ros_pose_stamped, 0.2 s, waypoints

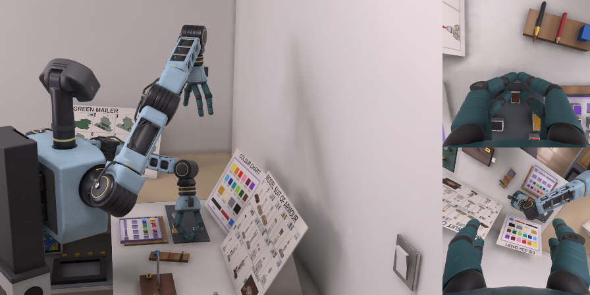R 473 -34 463, 0 0 -100, 0 100 0, 112, tips 19 -66 131, 19 66 131, -19 66 131, -19 -66 131. L 459 -39 26, -17 -32 -93, -88 48 -1, 0, tips 19 8 128, 19 -5 128, -19 -15 131, -19 13 130. Base. Camera -627 -1516 931, 60 73 -31, 78 -63 2
right_pose: {position: {x: 0.4727, y: -0.0335, z: 0.4635}, orientation: {x: 0.000, y: -1.000, z: 0.000, w: 0.001}}
right_gripper: {position: 0.1117}
right_thumb: {thumb_x: 0.0186, thumb_y: -0.0659, thumb_z: 0.1311}
right_index: {index_x: 0.0186, index_y: 0.0657, index_z: 0.1312}
right_middle: {middle_x: -0.0186, middle_y: 0.0657, middle_z: 0.1312}
right_ring: {ring_x: -0.0186, ring_y: -0.0658, ring_z: 0.1312}
left_pose: {position: {x: 0.4586, y: -0.0387, z: 0.0258}, orientation: {x: 0.500, y: -0.847, z: 0.097, w: 0.155}}
left_gripper: {position: 0.0000}
left_thumb: {thumb_x: 0.0186, thumb_y: 0.0084, thumb_z: 0.1284}
left_index: {index_x: 0.0186, index_y: -0.0050, index_z: 0.1275}
left_middle: {middle_x: -0.0186, middle_y: -0.0147, middle_z: 0.1308}
left_ring: {ring_x: -0.0186, ring_y: 0.0128, ring_z: 0.1299}
base: {forward: 0.0000, left: 0.0000, turn_left: 0.000}

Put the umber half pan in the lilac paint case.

right_pose: {position: {x: 0.4724, y: -0.0331, z: 0.4637}, orientation: {x: 0.000, y: -1.000, z: 0.001, w: 0.001}}
right_thumb: {thumb_x: 0.0186, thumb_y: -0.0658, thumb_z: 0.1312}
right_ring: {ring_x: -0.0186, ring_y: -0.0657, ring_z: 0.1312}
left_pose: {position: {x: 0.4575, y: -0.0379, z: 0.0272}, orientation: {x: 0.500, y: -0.846, z: 0.096, w: 0.157}}
left_gripper: {position: 0.0036}
left_thumb: {thumb_x: 0.0186, thumb_y: 0.0134, thumb_z: 0.1304}
left_index: {index_x: 0.0186, index_y: -0.0140, index_z: 0.1305}
left_middle: {middle_x: -0.0186, middle_y: -0.0137, middle_z: 0.1308}
left_ring: {ring_x: -0.0186, ring_y: 0.0138, ring_z: 0.1309}
base: {forward: -0.0001, left: 0.0001, turn_left: 0.000}
